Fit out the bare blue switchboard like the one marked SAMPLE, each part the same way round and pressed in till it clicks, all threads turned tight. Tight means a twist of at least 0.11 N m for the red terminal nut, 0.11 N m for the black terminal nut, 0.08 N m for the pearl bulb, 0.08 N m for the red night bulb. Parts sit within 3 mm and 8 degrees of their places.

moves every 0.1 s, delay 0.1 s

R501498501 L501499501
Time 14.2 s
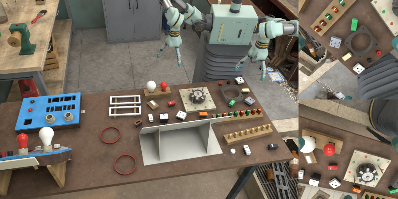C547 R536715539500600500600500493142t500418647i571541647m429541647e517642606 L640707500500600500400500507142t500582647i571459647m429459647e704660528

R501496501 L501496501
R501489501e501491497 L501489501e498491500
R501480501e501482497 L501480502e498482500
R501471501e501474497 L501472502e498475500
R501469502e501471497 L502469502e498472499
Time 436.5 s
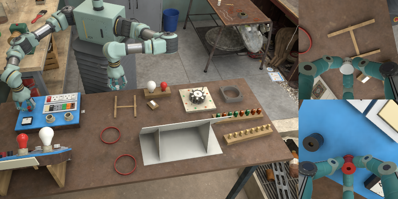C547 R329758475500600501511501401016t500484646i514508646m486508645e316700544 L458727487500600500474500597019t500516646i516490646m484490646e526668504

Rt501511494i484492491
Rt501511494
Rt501511494
Rt501511495
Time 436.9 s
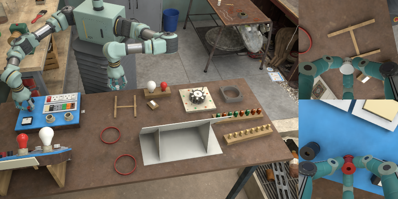C547 R329758474500600501500501400016t500484646i514508646m486508645e316701544 L458727487500600500474500597019t500516646i516490646m484490646e526668504

Rt501508497i489494495m508496496
R500498501499499500500t500502499i497499499m502499499
R500497501499498501500t500499500i501501500m499501500
Rt500498500i502501500m498501500
R500498501499491501500t500497500i502502500m498502500
R500498501500471500500 Li487508493m512506494
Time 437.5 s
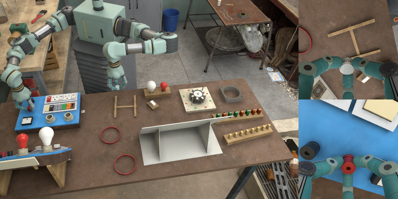C547 R329757474500600500502500400021t500482646i516509646m484509646e316700544 L458727487500600500474500597019t500516646i516490646m484490646e526668504

R500498501500449500500m499501500
R500498501500432500500t500499500i502501500m499501500
R500499501500424500500t500498500
R500498501500420500500m499501500
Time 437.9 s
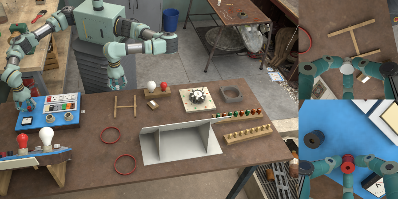C547 R329757474500600500551500414025t500480646i518511646m482510646e316697544 L458727487500600500474500597019t500516646i516490646m484490646e526668504

R500499501500419500500i501500500
R500498501500418500500m499501501
R500499502500418500500
R500499502500417500500
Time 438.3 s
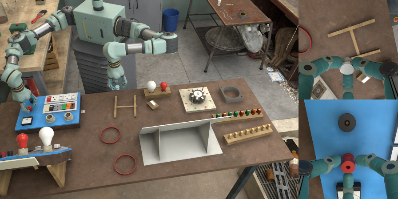C547 R329757474500600500598500483027t500478646i519511646m481511646e316694544 L458727487500600500474500597019t500516646i516490646m484490646e526668504

R500499502500417500500
R500499502500417500500
R500498501500418500500
R500498501500418500500
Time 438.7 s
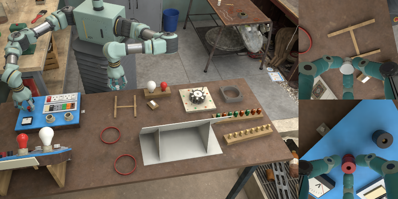C547 R329757474500600500576500565028t500478646i519511646m481511647e316691543 L458727487500600500474500597019t500516646i516490646m484490646e526668504

R499498501500418500500
R499499502500417500500
R499498502500417500500
R500499502500417500500
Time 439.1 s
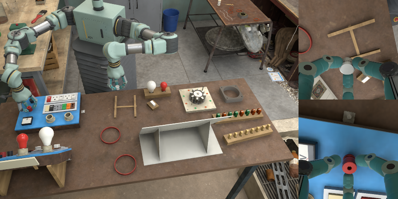C547 R329757474500600500499500600028t500478646i519511646m481511647e316688543 L458727487500600500474500597019t500516646i516490646m484490646e526668504

R500499502499418500500
R500499502500418500500
R499498502500418500500
R499499502500417500500
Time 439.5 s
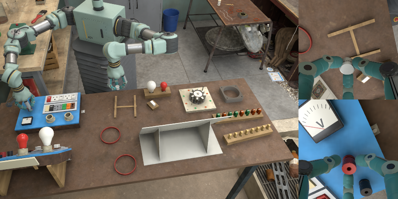C547 R329757474500600500423500563028t500478646i519511646m481511647e317686543 L458727487500600500474500597019t500516646i516490646m484490646e526668504

R500498501500417500500
R500499501500417500500
R500498501500418500500
R500499502500418500500
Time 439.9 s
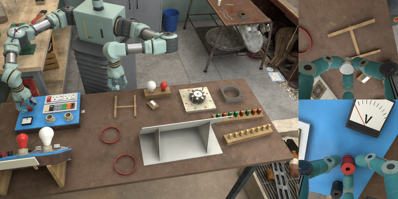C547 R329757474500600500402500480028t500478646i519511646m481511647e317684543 L458727487500600500474500597019t500516646i516490646m484490646e526668504

R500499502500425500500
R500499502500446500500
hold
hold
